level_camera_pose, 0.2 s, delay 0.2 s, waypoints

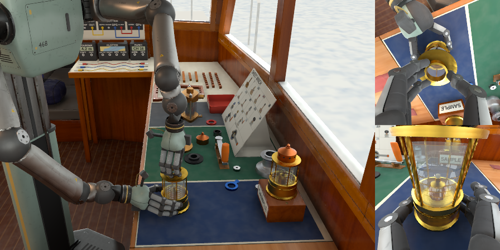R -50 777 986, 94 26 20, 23 -10 -97, 88, tips 0 -54 145, 23 74 147, 0 52 146, -23 49 146. L -38 657 991, 0 100 -2, 36 2 93, 41, tips 0 27 144, 23 -24 146, 0 -32 147, -23 -20 144. Base. Camera 810, 0 45 89, 100 0 0
R488694497594526520523490403088t500500500i500500500m500500500r500500500 L491664498500600498536502593041t500500500i500500500m500500500r500500500 B500500500

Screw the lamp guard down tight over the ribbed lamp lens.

R487694496594527520523491403074t500521499i500499500m500487500r500483499 L490664497498600499575502566026t500474490i500516495m500527491r500501499
